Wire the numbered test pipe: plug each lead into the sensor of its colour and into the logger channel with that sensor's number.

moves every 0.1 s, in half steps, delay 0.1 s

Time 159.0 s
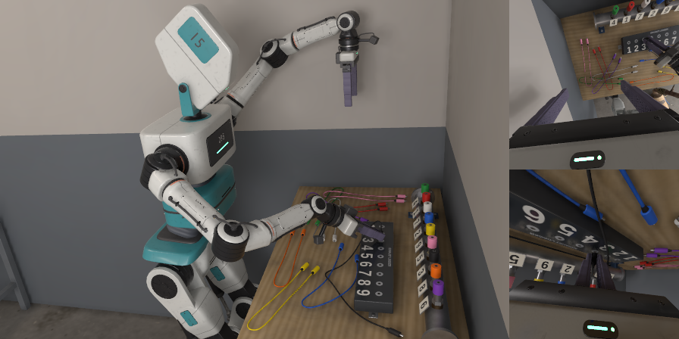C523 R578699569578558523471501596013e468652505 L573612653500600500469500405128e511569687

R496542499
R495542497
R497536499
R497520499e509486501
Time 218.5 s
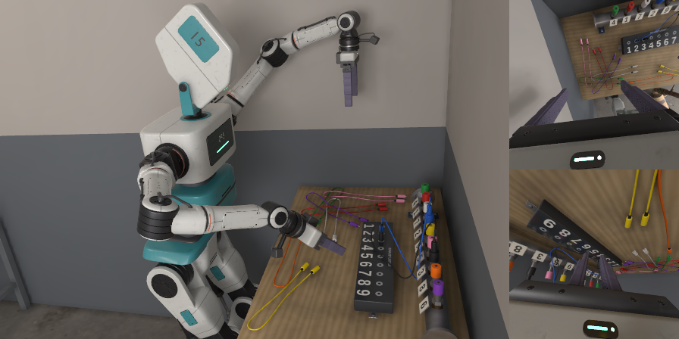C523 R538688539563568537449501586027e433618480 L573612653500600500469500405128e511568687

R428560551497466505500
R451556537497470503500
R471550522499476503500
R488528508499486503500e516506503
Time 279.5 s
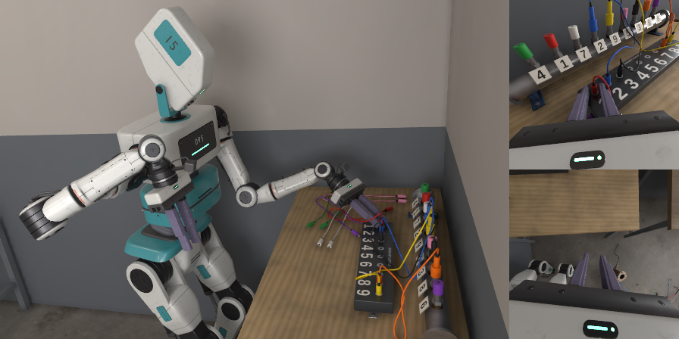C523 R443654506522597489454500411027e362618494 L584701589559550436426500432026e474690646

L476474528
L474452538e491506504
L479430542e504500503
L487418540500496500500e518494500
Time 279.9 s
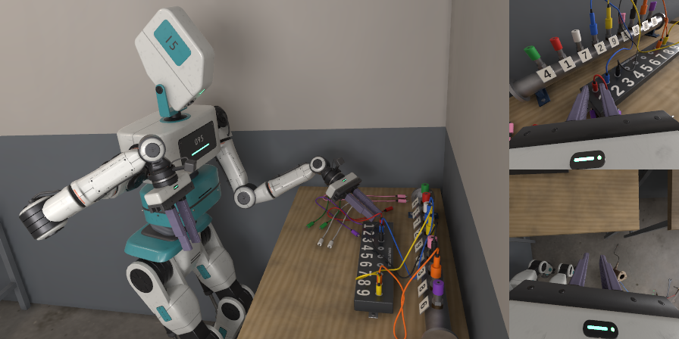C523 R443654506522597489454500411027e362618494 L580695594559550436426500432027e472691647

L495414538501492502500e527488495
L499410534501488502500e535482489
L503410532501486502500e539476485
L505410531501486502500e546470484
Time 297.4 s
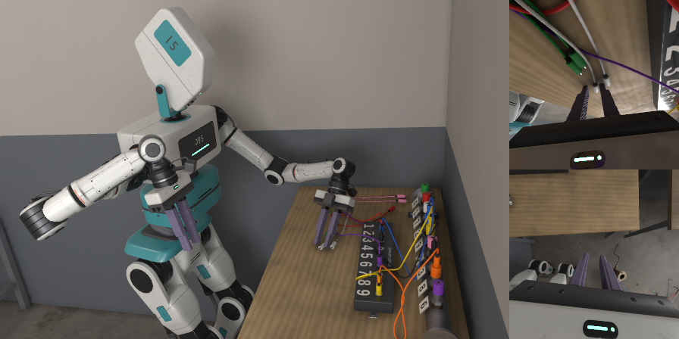C523 R443654506522597489454500411027e362618494 L531711581461580454576500435027e503675660

hold
L500500500500500500473
hold
hold
hold
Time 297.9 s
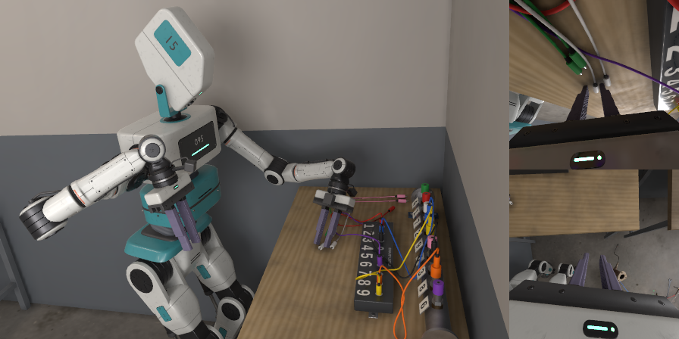C523 R443654506522597489454500411027e362618494 L531711581461580454576500435026e503675660

hold
hold
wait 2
L502484499
L502468499502502499500
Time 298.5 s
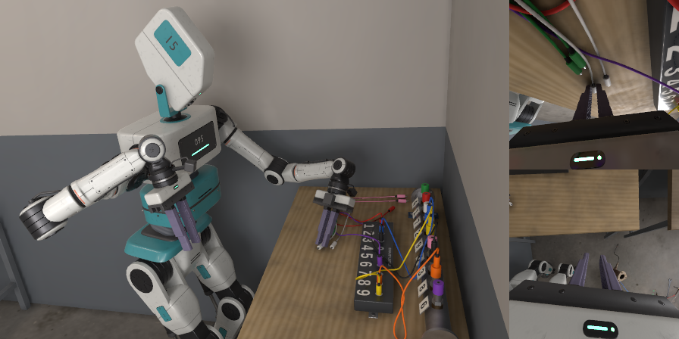C523 R443654506522597489454500411027e362618494 L531711581461580454576500435012e503675660

L502462495506506495500
L502466490511514490500e528462484
L506468486517522485500e538442474
L512470479521526478500e538430461
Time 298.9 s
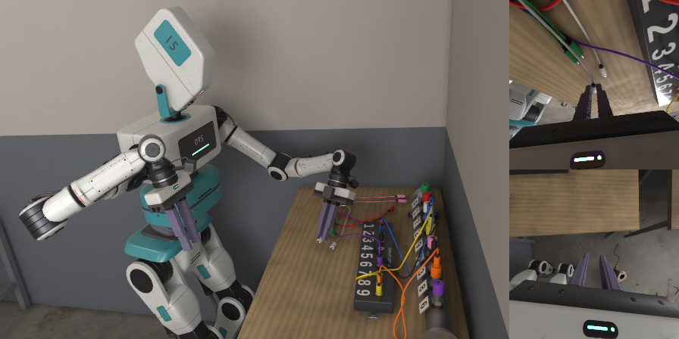C523 R443654506522597489454500411027e362618494 L532703579462585462571500429012e507670658

L514474466523532470500e531422442
L520478459523538466500
L523482453521540462500
L525486447520538459500
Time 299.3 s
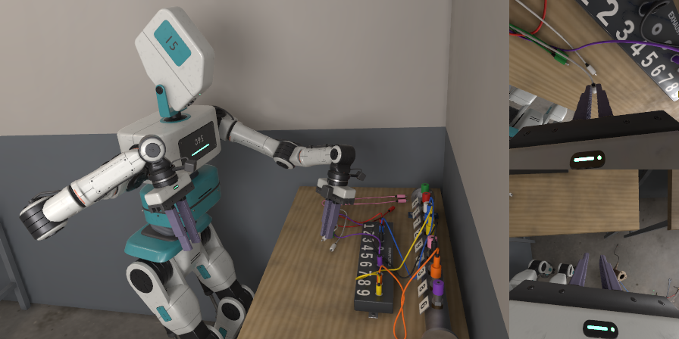C523 R443654506522597489454500411027e362618494 L536698572476596486550500413012e513653645

L528490444516538456500
L528492444514540457500
L529494443510540457500
L532494439506538454500
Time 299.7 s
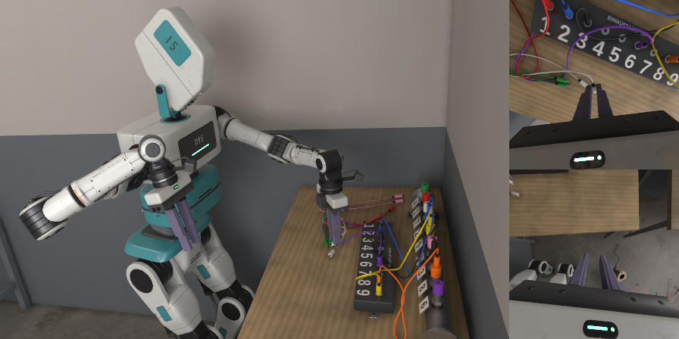C523 R443654506522597489454500411027e362618494 L541696560506600502521500402012e509641628

L534496438502538454500
L535496436500540455500
L536496437496540457500
L540496437494540456500
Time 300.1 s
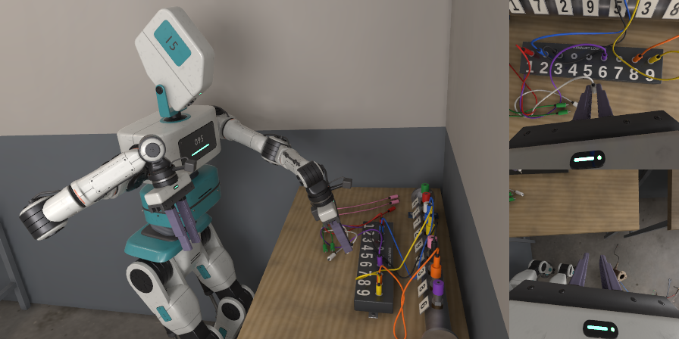C523 R443654506522597489454500411027e362618494 L549695546539592497491500400012e503639621

L543496438489540456500
L544498440486538458500
L542500450486534462500
L537502459487530469500
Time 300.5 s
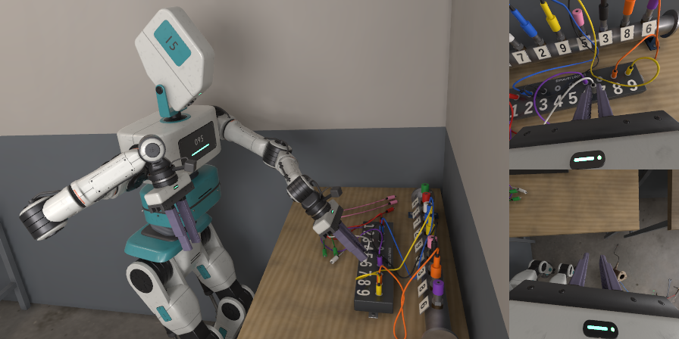C523 R443654506522597489454500411027e362618494 L559694533563574475463500407012e504643623

L536504469488524477500
L530504476490518485500
L518502487494510492500
L506500495
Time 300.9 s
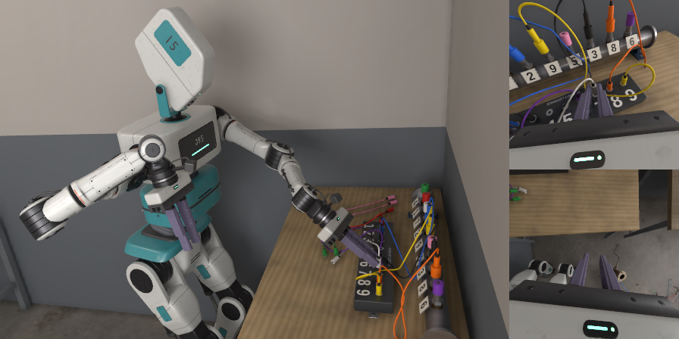C523 R443654506522597489454500411027e362618494 L566695526568561459448500415012e506648627

hold
hold
L486498512
L473498518
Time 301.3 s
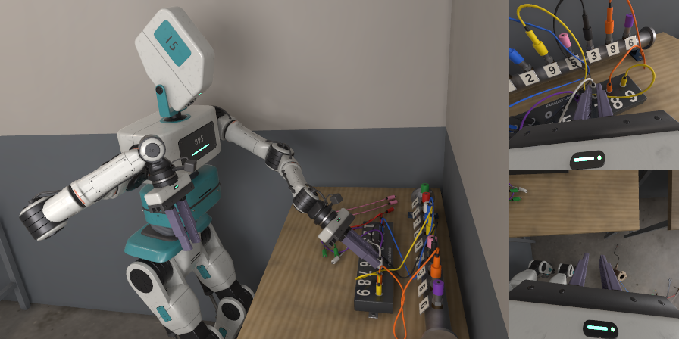C523 R443654505522597489454500411027e362618494 L566695526568560458448500415012e506648628

L479508515
L492516506502500499500
L504514496
L513506491
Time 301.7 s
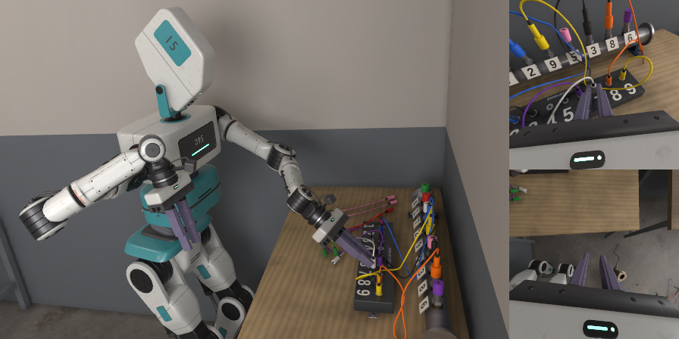C523 R443654506522597489454500411027e362618494 L562697529568560458448500415012e507650631

L517500489
L515500490
L510500493
L504502498
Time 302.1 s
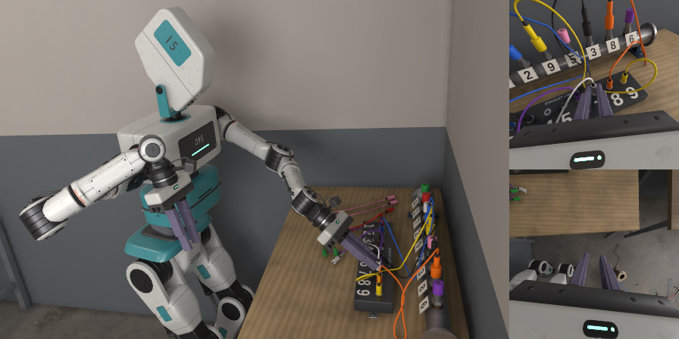C523 R443654506522597489454500411027e362618494 L565698526568560458448500415012e505649628

L501508502
L501514502
L500516500
L499516498
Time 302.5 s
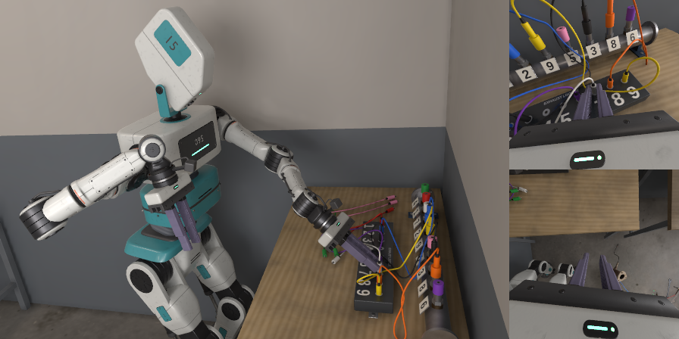C523 R443654506522597489454500411027e362618494 L566699526568560458448500415012e505650628

hold
L498512501
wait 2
L498518501
L498526501
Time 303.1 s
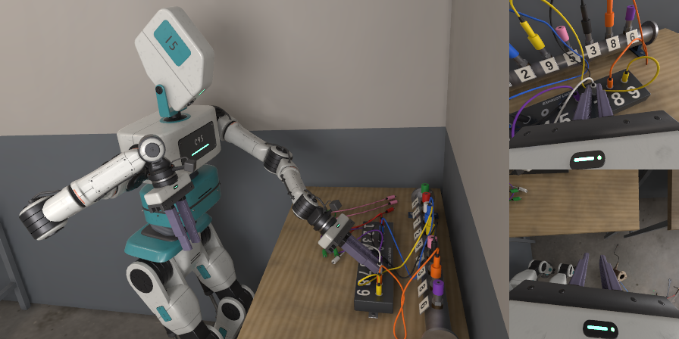C523 R443654506522597489454500411027e362618494 L566700526569559458448500415012e504651628

L498532501
L498536501
L498536501
L498534501
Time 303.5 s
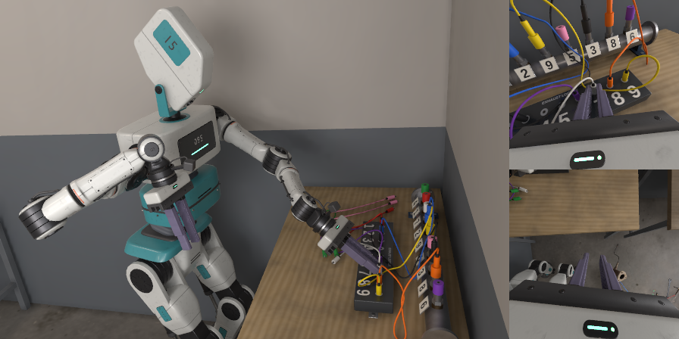C523 R443653506522597489454500411027e362618494 L566701526570557458448501415012e503652627

L500520500e501492497
L500508500
L500504500
L500504500
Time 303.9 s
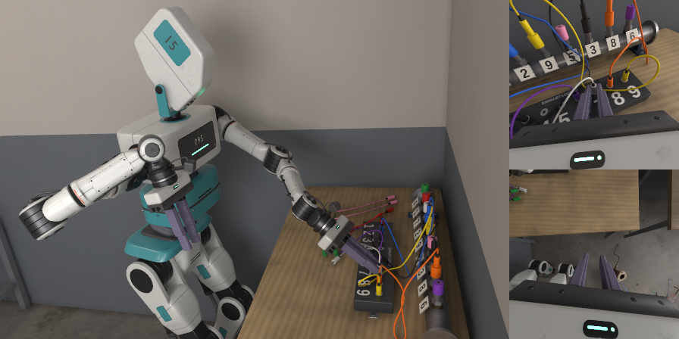C523 R443654506522597489454500411027e362618494 L566701526569559458448501415012e504650627

hold
hold
L498516501
L498526501
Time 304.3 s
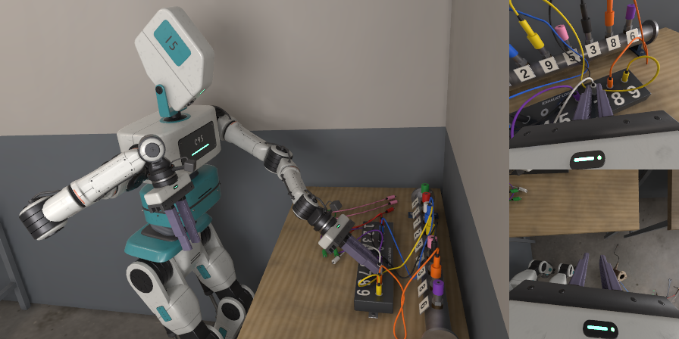C523 R443653506522597489454500411027e362618494 L566700526569560458448500415012e504650627

L498536501
L498540501503500505500
L500542500507500514500
L502542499511500521500
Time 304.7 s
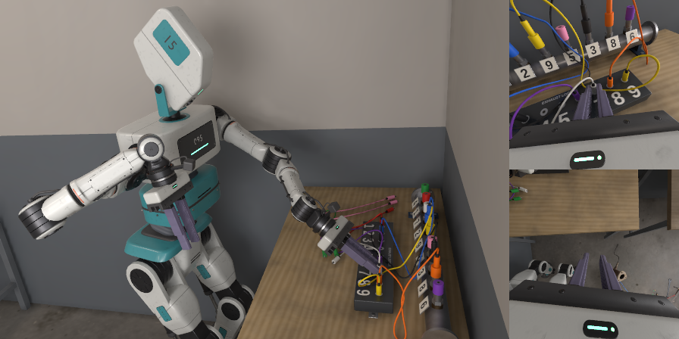C523 R443653506522597489454500411027e362618494 L566701526570558458448501415013e503651627

L501542502506500513500
L499542503496500497500
L497542504493500490500
L497542504494500492500
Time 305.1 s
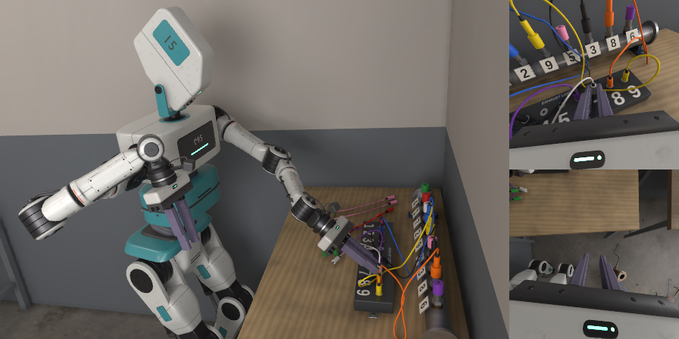C523 R443653506522597489454500411027e362618494 L566701526571556457448501415012e503651627

L498542501502500508500
L500538500511500521500
L500522500511500521500
L500506500506500513500e506482495
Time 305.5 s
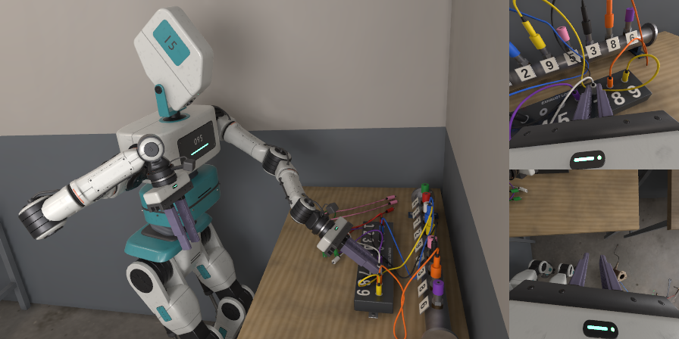C523 R443653506522597489454500411027e362618494 L566701526571556457448501415012e503652628

L500504500
hold
hold
L498504501
hold
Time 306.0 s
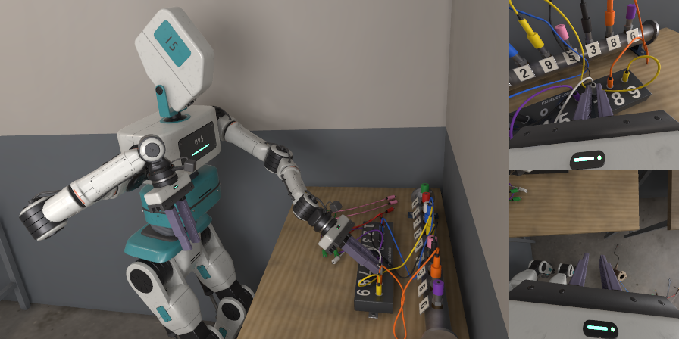C523 R443653506522597489454500411027e362618494 L566701526569559458448500415012e504650627

hold
L498502501
hold
L498500501
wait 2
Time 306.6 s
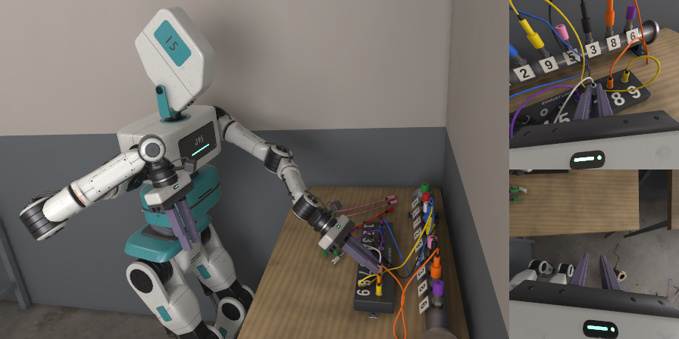C523 R443653506522597489454500411027e362618494 L566700526569559458448500415012e505650627

hold
L498504501501500502515
hold
hold
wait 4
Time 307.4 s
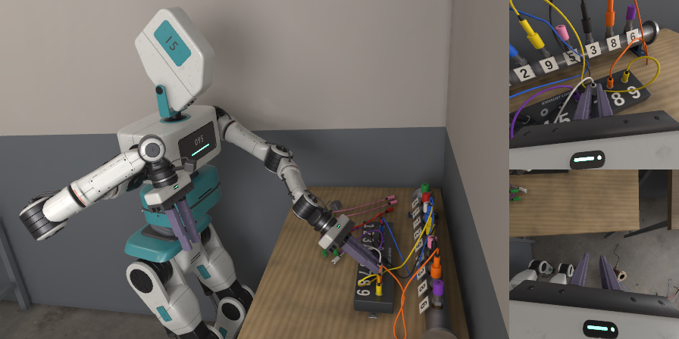C523 R443654506522597489454500411027e362618494 L566700526569559458448500415012e505650627

hold
hold
L502498499
hold
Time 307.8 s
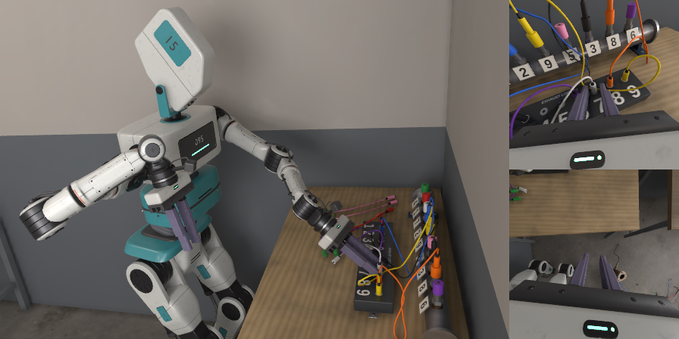C523 R443654506522597489454500411027e362618494 L566701526568560458448500415027e504650627

hold
L493496504500500500491
L486492507
L490502507
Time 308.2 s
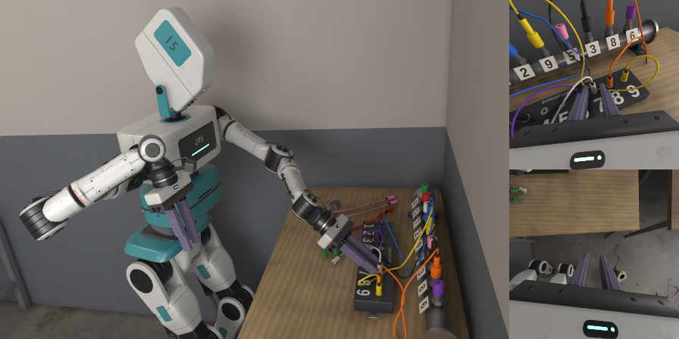C523 R443654505522597489454500411027e362618494 L565700527568560458448500415027e505650628

L499512503
L511512495
L520504486
L525500483
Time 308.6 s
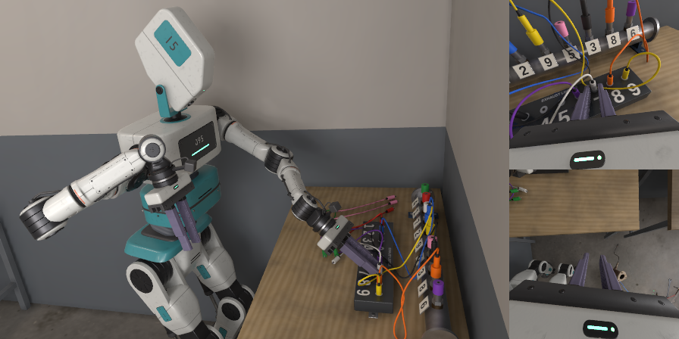C523 R443654506522597489454500411027e362618494 L566702526568560458448500415018e505651628

L525498483
L526498485
L522500487
L512500492
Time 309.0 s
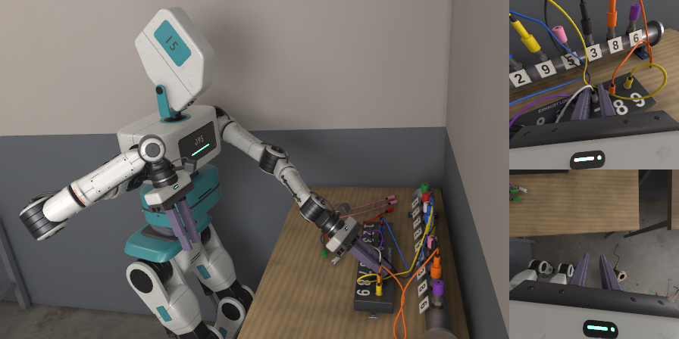C523 R443654506522597489454500411027e362618494 L571702523568560458448500415018e500648621

hold
L495492503
L487486509
L473492518
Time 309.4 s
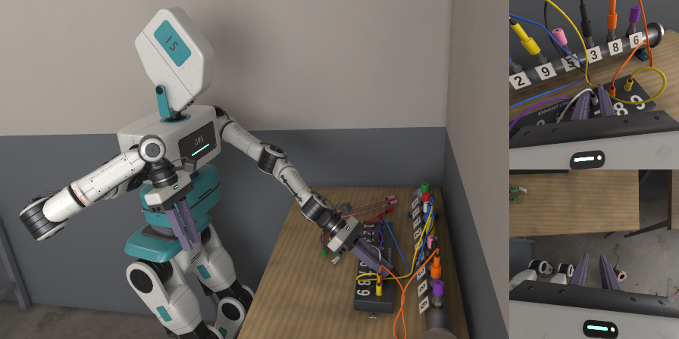C523 R443654505522597489454500411027e362618494 L571700523568560458448500415018e499647620

L466500522
L477504516
hold
hold
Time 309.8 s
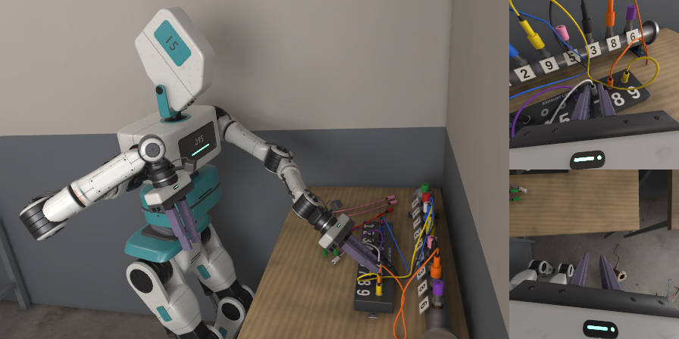C523 R443654506522597489454500411027e362618494 L566700526568560458448500415018e504650627

hold
L499500498500500500482
hold
L500500500
L500500500
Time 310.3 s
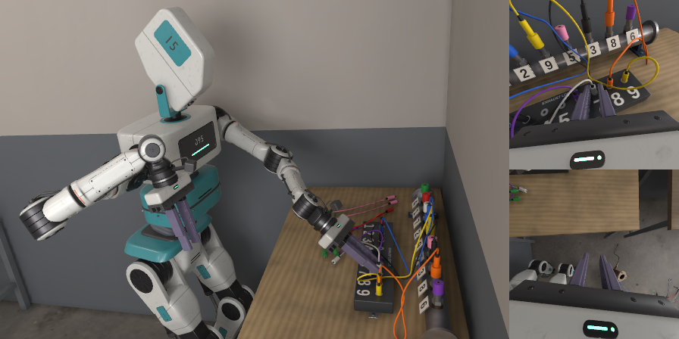C523 R443654506522597489454500411027e362618494 L566700526568560458448500415014e504650627

hold
hold
L500512500
L498522501
L498532501
